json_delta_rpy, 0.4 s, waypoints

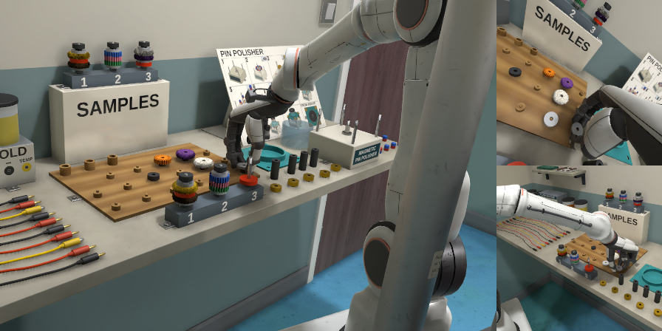R 623 -31 24, -1 0 -100, 99 11 -1, 25, tips 21 43 177, 34 89 178, 9 91 178, -14 57 89, -30 56 80. Base. Camera -360 558 463, 80 -49 -36, -49 -87 10

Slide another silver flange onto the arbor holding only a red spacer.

{"arm": {"position": {"x": -18.4, "y": 8.1, "z": 49.6}, "grip": 0.07, "thumb": {"thumb_x": 1.5, "thumb_y": 11.9, "thumb_z": -3.1}, "index": {"index_x": -1.1, "index_y": -6.0, "index_z": -1.9}, "middle": {"middle_x": -0.5, "middle_y": -5.3, "middle_z": -1.9}, "ring": {"ring_x": 0.2, "ring_y": 1.3, "ring_z": -6.7}, "little": {"little_x": 0.0, "little_y": 1.6, "little_z": -5.3}}}
